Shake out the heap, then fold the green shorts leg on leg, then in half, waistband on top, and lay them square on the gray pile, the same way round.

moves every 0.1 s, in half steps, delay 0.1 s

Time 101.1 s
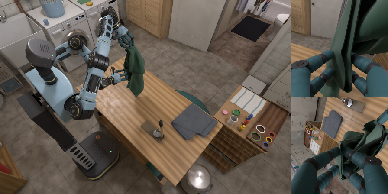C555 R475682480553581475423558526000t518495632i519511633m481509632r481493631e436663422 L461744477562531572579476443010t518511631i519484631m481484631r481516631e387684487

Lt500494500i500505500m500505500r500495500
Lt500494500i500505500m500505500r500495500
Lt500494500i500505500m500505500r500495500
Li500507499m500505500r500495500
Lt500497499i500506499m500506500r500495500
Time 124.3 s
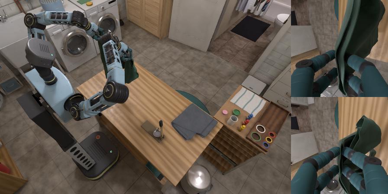C555 R472689466539583539441555441000t519495632i519510633m481509632r481493631e465660370 L421690515539583539441555441000t520503632i519488632m481492632r481508632e326657506

hold
hold
hold
hold
hold
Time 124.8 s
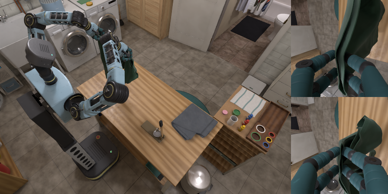C555 R472689466539583539441555441000t519495632i519510633m481509632r481493631e465660370 L421690515539583539441555441000t520503632i519488632m481492632r481508632e326657506

hold
hold
hold
hold
hold
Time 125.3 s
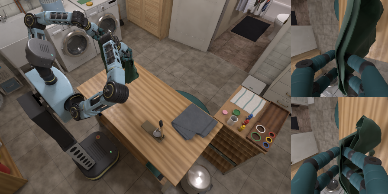C555 R472689466539583539441555441000t519495632i519510633m481509632r481493631e465660370 L421690515539583539441555441000t520503632i519488632m481492632r481508632e326657506

hold
hold
hold
hold
hold
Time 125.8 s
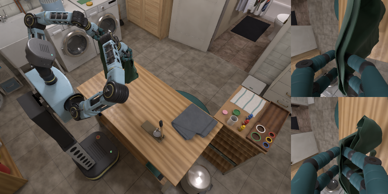C555 R472689466539583539441555441000t519495632i519510633m481509632r481493631e465660370 L421690515539583539441555441000t520503632i519488632m481492632r481508632e326657506

hold
hold
hold
hold
hold
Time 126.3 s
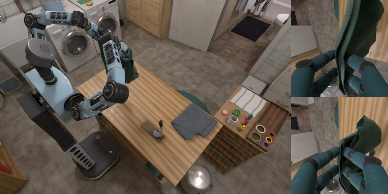C555 R472689466539583539441555441000t519495632i519510633m481509632r481493631e465660370 L421690515539583539441555441000t520503632i519488632m481492632r481508632e326657506

hold
hold
hold
hold
hold
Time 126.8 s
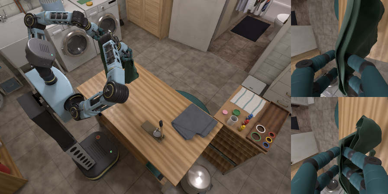C555 R472689466539583539441555441000t519495632i519510633m481509632r481493631e465660370 L421690515539583539441555441000t520503632i519488632m481492632r481508632e326657506

hold
hold
hold
hold
hold
hold
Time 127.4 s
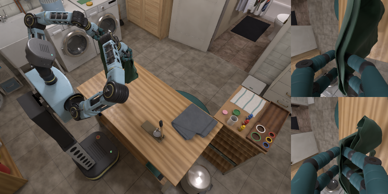C555 R472689466539583539441555441000t519495632i519510633m481509632r481493631e465660370 L421690515539583539441555441000t520503632i519488632m481492632r481508632e326657506

hold
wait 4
R495498494498500501500 L495498494498500501500
R491498491497500503500 L491498491
R484500485495500504500 L484500485495500504500
R480500480495500504500 L480500480495500504500
